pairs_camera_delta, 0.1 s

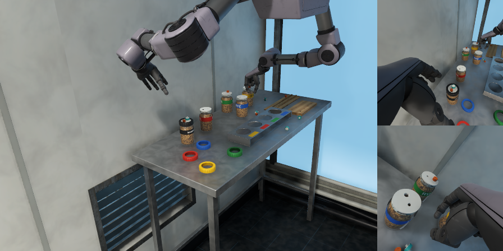R 345 -190 1802, 7 92 39, -72 -23 65, 9, tips 15 30 124, 22 63 126, 5 44 74, -11 40 66, -27 38 59. L -94 -147 1288, 55 74 39, 15 38 -91, 96, tips 15 12 123, 26 -105 124, 5 -106 125, -16 -106 122, -40 -102 103. Base. Camera 687, -7 -92 -39

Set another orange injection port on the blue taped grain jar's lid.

R: position x=+11 y=+42 z=-6 grip=-1 thumb thumb_x=+0 thumb_y=+0 thumb_z=+0 index index_x=+0 index_y=+0 index_z=+0 middle middle_x=+0 middle_y=+0 middle_z=+0 ring ring_x=+0 ring_y=+0 ring_z=+0 little little_x=+0 little_y=+0 little_z=+0 | L: position x=+0 y=+0 z=+0 thumb thumb_x=+0 thumb_y=+0 thumb_z=+0 | base forward=+0 left=+0 turn_left=+0.0
